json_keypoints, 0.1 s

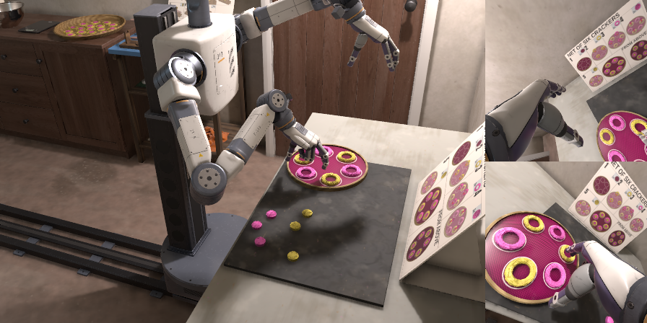R 444 -128 65, 0 0 -100, 100 0 0, 96, tips 16 -12 123, 24 106 124, 6 106 125, -10 40 66, -21 39 60. L 599 -15 356, 0 0 -100, -100 0 0, 96, tips 15 12 123, 21 -106 124, 4 -106 125, -13 -107 122, -28 -104 102. Base. Camera 781 -1353 894, -35 76 -54, 92 38 -6
{"right": {"points": [444.0, -128.1, 185.3, 386.1, -128.1, 65.3, 502.1, -128.1, 65.4], "thumb": [15.7, -12.3, 122.9], "index": [23.7, 106.0, 124.1], "middle": [6.5, 106.0, 125.0], "ring": [-9.9, 39.9, 66.5], "little": [-21.0, 39.3, 59.8]}, "left": {"points": [599.3, -15.4, 475.8, 541.3, -15.5, 355.8, 657.3, -15.3, 355.8], "thumb": [15.0, 12.0, 123.1], "index": [21.1, -105.6, 124.2], "middle": [4.0, -106.2, 125.3], "ring": [-12.6, -106.9, 121.5], "little": [-28.2, -104.4, 102.2]}, "base": [0.0, 0.0, 0.000]}

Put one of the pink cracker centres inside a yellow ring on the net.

{"right": {"points": [444.0, -128.1, 185.2, 388.9, -128.1, 65.1, 499.4, -128.1, 65.2], "thumb": [15.5, -12.6, 123.6], "index": [19.2, 106.0, 124.1], "middle": [5.0, 72.8, 115.5], "ring": [-9.9, 39.8, 66.4], "little": [-21.1, 39.4, 59.2]}, "base": [-0.2, 0.0, 0.000]}
